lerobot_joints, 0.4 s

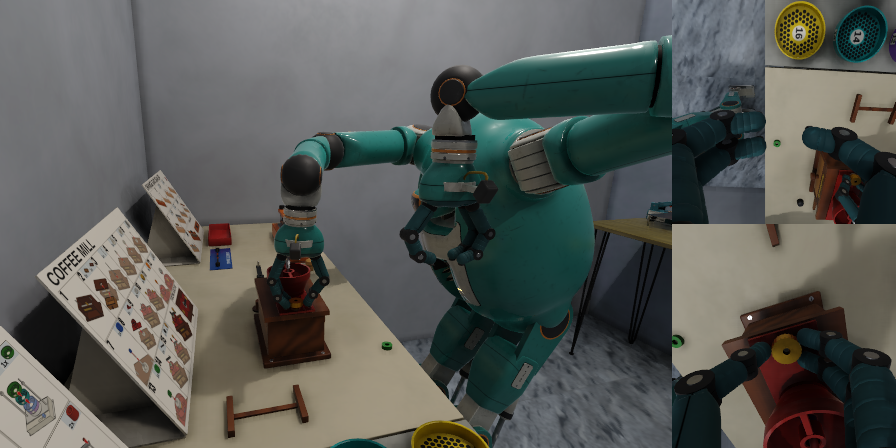R joints 111 11 -79 61 89 -85 87, 504 136 126, 4 0 -100, 97 -23 4, 23, tips 0 -20 145, 12 20 146, -12 19 147. L joints 93 112 -60 135 -69 87 48, 327 342 253, 0 0 -100, 100 1 0, 28, tips 0 23 129, 12 -22 130, -12 -22 130. Torso joints 427. Base. Camera 631 816 442, -28 -93 -24, -96 28 2
{"right_j1.pos": 111.4, "right_j2.pos": 11.1, "right_j3.pos": -78.6, "right_j4.pos": 60.9, "right_j5.pos": 88.6, "right_j6.pos": -84.7, "right_j7.pos": 86.7, "right_grip.pos": 18, "right_thumb_x.pos": 0.0, "right_thumb_y.pos": -20.2, "right_thumb_z.pos": 144.6, "right_index_x.pos": 11.5, "right_index_y.pos": 19.5, "right_index_z.pos": 146.3, "right_middle_x.pos": -11.5, "right_middle_y.pos": 19.4, "right_middle_z.pos": 146.6, "left_j1.pos": 93.3, "left_j2.pos": 112.3, "left_j3.pos": -60.3, "left_j4.pos": 134.9, "left_j5.pos": -68.8, "left_j6.pos": 86.6, "left_j7.pos": 47.8, "left_grip.pos": 22, "left_thumb_x.pos": 0.0, "left_thumb_y.pos": 23.2, "left_thumb_z.pos": 129.3, "left_index_x.pos": 11.5, "left_index_y.pos": -22.2, "left_index_z.pos": 130.3, "left_middle_x.pos": -11.5, "left_middle_y.pos": -21.7, "left_middle_z.pos": 130.4, "t1.pos": 427.2, "forward.pos": 0.0, "left.pos": 0.0, "turn_left.pos": 0.0}

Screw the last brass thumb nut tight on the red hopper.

{"right_j1.pos": 110.6, "right_j2.pos": 11.7, "right_j3.pos": -78.4, "right_j4.pos": 61.3, "right_j5.pos": 88.9, "right_j6.pos": -83.7, "right_j7.pos": 44.8, "right_grip.pos": 25, "right_thumb_x.pos": 0.0, "right_thumb_y.pos": -24.2, "right_thumb_z.pos": 145.6, "right_index_x.pos": 11.5, "right_index_y.pos": 23.7, "right_index_z.pos": 146.4, "right_middle_x.pos": -11.5, "right_middle_y.pos": 24.4, "right_middle_z.pos": 146.5, "left_j1.pos": 92.9, "left_j2.pos": 112.1, "left_j3.pos": -60.7, "left_j4.pos": 134.9, "left_j5.pos": -69.1, "left_j6.pos": 86.2, "left_j7.pos": 47.8, "left_grip.pos": 23, "left_thumb_x.pos": 0.0, "left_thumb_y.pos": 23.1, "left_thumb_z.pos": 130.1, "left_index_x.pos": 11.5, "left_index_y.pos": -22.9, "left_index_z.pos": 130.0, "left_middle_x.pos": -11.5, "left_middle_y.pos": -21.9, "left_middle_z.pos": 130.5, "t1.pos": 429.1, "forward.pos": 0.1, "left.pos": 0.0, "turn_left.pos": 0.0}
